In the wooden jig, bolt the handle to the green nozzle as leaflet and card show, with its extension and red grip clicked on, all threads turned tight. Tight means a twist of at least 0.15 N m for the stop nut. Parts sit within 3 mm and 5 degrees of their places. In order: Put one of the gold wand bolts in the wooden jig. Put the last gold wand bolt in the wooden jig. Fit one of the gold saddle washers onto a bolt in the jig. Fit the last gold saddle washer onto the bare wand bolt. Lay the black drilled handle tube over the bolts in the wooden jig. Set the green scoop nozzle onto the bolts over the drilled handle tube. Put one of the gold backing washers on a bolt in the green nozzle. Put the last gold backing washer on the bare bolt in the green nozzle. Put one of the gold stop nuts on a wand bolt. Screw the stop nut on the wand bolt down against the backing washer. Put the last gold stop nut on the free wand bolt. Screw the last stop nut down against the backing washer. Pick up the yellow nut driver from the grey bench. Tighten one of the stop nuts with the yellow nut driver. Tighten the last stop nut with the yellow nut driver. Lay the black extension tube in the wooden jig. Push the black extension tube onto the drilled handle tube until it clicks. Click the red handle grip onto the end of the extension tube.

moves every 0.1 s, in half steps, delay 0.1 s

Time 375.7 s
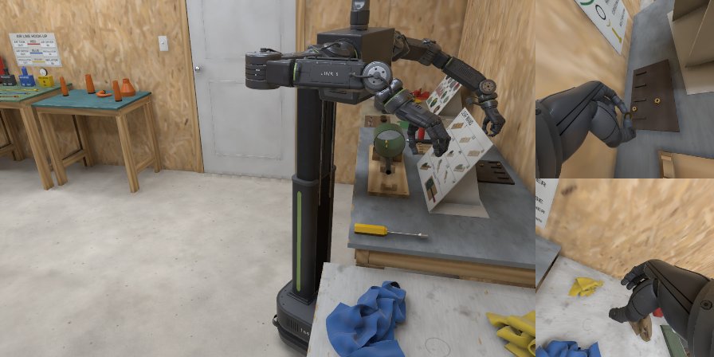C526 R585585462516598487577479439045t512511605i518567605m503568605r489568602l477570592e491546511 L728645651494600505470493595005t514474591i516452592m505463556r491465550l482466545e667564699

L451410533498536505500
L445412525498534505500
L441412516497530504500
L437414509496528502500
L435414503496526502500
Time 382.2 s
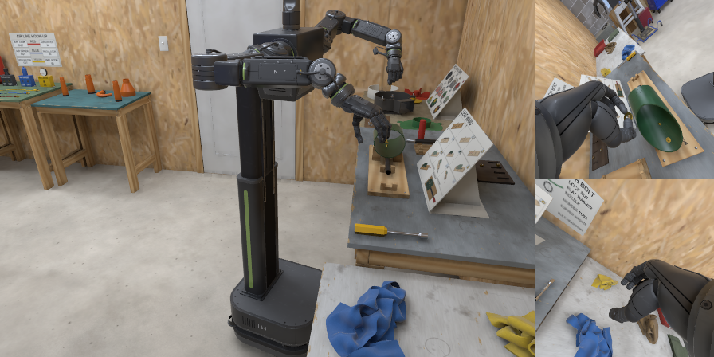C526 R559585484518598490587479456045t512511605i518567605m503568605r489568602l477570592e457546513 L627599681499600500515500599005t514475591i516452592m505463557r491466551l482466546e574537742

L512632466500514498500e551592481
L500634475500508498500t501496499
L490628486e513590486
L484612496501500498500r500500499e500584492
L481590505501498498500t500496498e491568496
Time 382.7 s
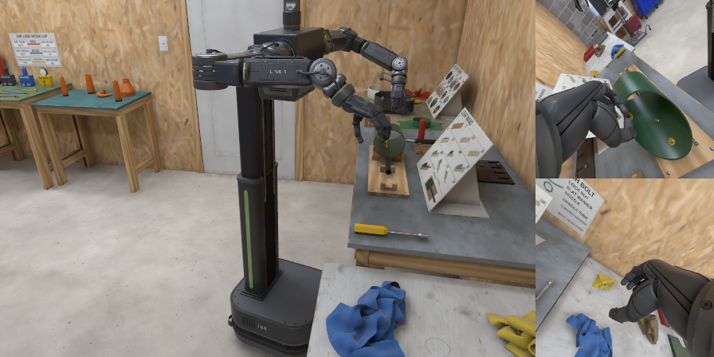C526 R559585484518598491588479456045t512511605i518567605m503568605r489568602l477570592e456546513 L631627674499600499525501597005t515475591i516452592m505463557r491466551l482466546e585556737

L485560506e489544499
Le494522500
L495510503
hold
L498500500
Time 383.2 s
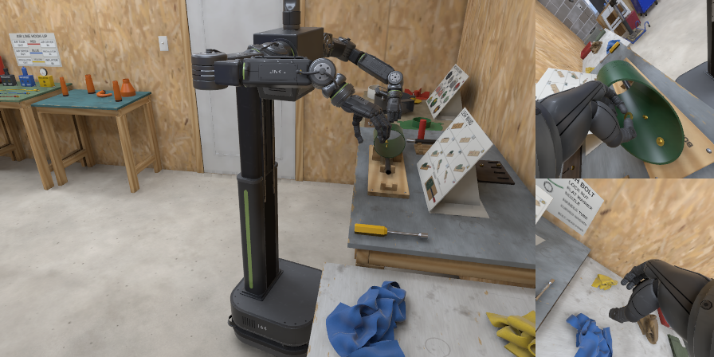C526 R559585484518598491587479456045t512511605i518567605m503568605r489568602l477570592e456546513 L628640674500600500524500597005t515475591i516452592m505463557r492466550l482466546e583566737

hold
hold
L505508511492498502500
L511520520486496503500
L506530515487496505500
